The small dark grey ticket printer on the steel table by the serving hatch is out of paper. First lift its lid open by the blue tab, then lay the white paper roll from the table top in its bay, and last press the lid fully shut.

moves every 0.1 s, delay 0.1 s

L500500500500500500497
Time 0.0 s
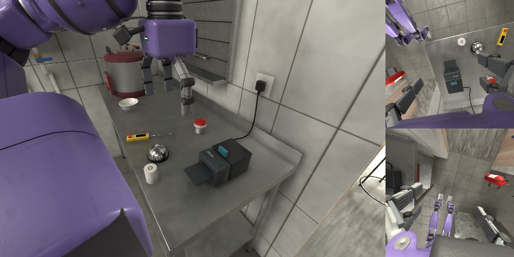C533 R601542293500600500553500415128e600493209 L487543340500600500447500585128e409511330

L502502501501501499500
L504505502502502498489e499505501
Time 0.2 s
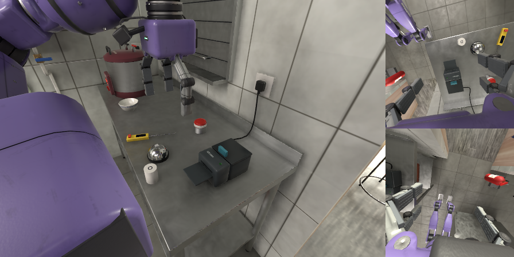C533 R601542293500600500553500415128e600493209 L488543340500600500447500585128e409511330

L507510503504503496500e497510501
L512516506507504493481e496514501
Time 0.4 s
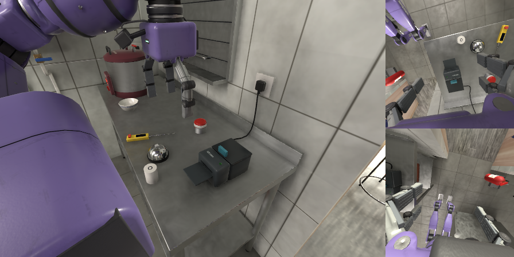C533 R601541293500600500553500415128e600493209 L489545341502600502449499586121e409512330

L516522508509506491500e491514498
L519525508511508489486
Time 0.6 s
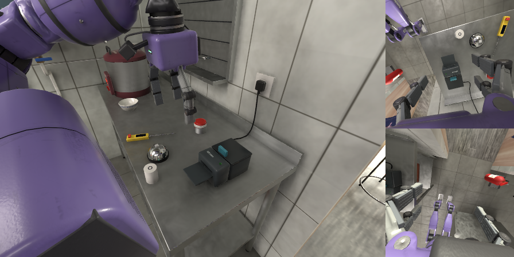C533 R601541293500600500553500415128e600493209 L492549342508599508452497588107e408515330

L520527509511508488500
L520527510511508488485
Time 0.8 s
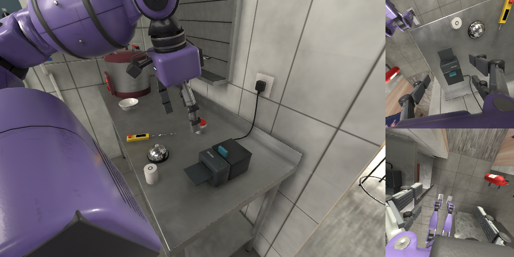C533 R601542293500600500553500415128e600493209 L496555344517597516457493590096e406518329

L520527510512508488500
L520526509512508488486
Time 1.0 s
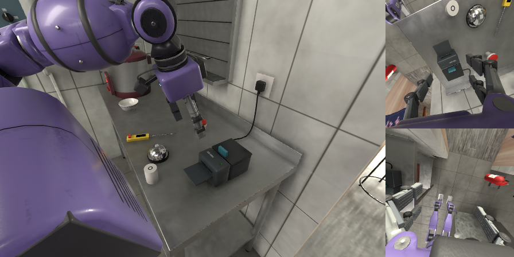C533 R601542293500600500553500415128e600493209 L501561347526594522462489592085e403520328

L520526509512508488500
L520527509512508487486
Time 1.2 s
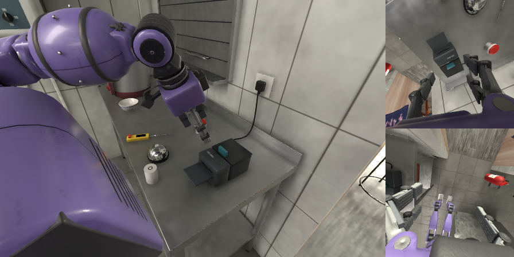C533 R601542293500600500553500415128e600493209 L506567349536589529467483593074e400522326

L520527509512508487500e491508491
L520526509512508488489
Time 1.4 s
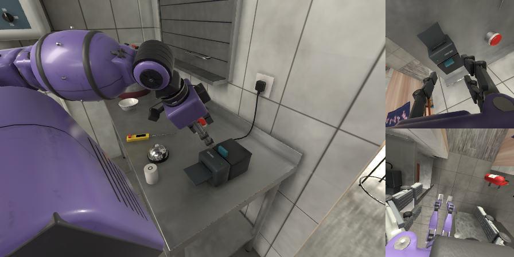C533 R601542293500600500553500415128e600493209 L510573351546582534471478593064e398525324

L518524508511507489500
L516521507509507490496
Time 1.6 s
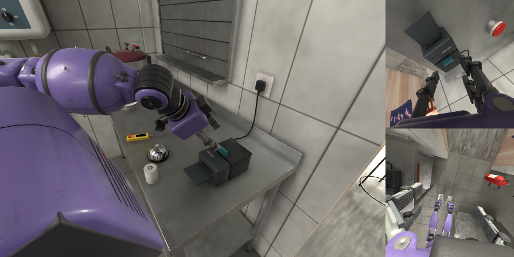C533 R601541293500600500553500415128e600493209 L515579353555574538474472592056e397526323

L512517506507505492500
L507511504505503495500
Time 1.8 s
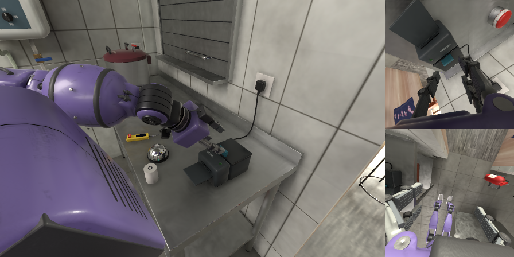C533 R601541293500600500553500415128e600493209 L518583354562568540477468592053e397529323

L504506502
L501502501501500499500
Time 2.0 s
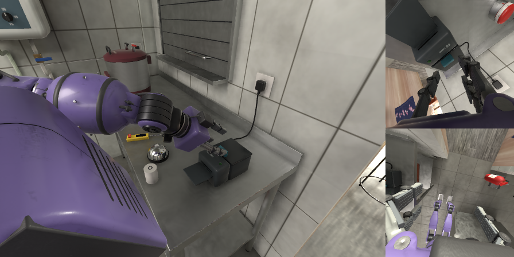C533 R601541293500600500553500415128e600493209 L520585355565565540478465591053e397531324

hold
hold
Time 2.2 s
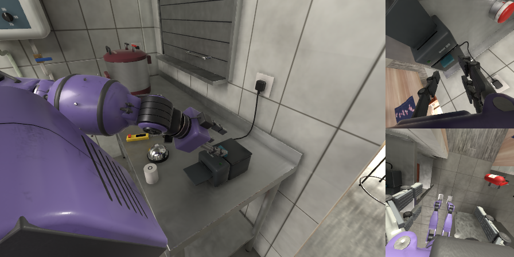C533 R601541293500600500553500415128e600493209 L520585355565564541477465591053e397532324

L500501500
L503503502
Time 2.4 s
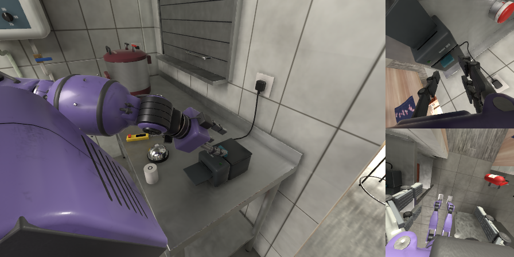C533 R601541293500600500553500415128e600493209 L520585355565564541477465591053e397532324

L506505504
L510509506
